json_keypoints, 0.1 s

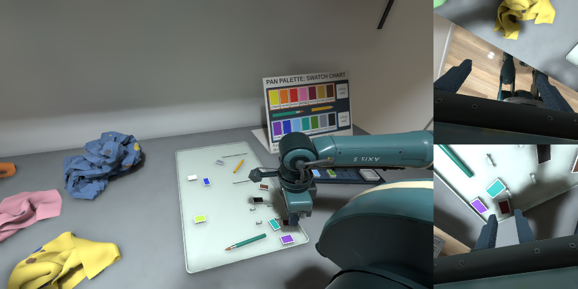R 253 -352 51, -10 -15 -98, 83 -56 0, 30. L 283 210 283, 0 0 -100, 0 -100 0, 110. Base. Head -30 36. Camera 105 -44 480, 70 -40 -59, -50 -87 0
{"right": {"points": [265.1, -333.7, 168.9, 232.3, -337.7, 50.9, 273.4, -365.7, 50.9]}, "left": {"points": [283.4, 210.0, 403.3, 283.6, 145.0, 283.3, 283.4, 275.0, 283.2]}, "base": [0.0, 0.0, 0.000], "head": [-0.523, 0.629]}

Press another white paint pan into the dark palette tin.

{"right": {"points": [265.0, -334.2, 168.8, 232.3, -338.0, 50.7, 273.4, -366.2, 50.8]}, "left": {"points": [283.3, 210.0, 403.2, 283.6, 145.0, 283.2, 283.3, 275.0, 283.2]}}
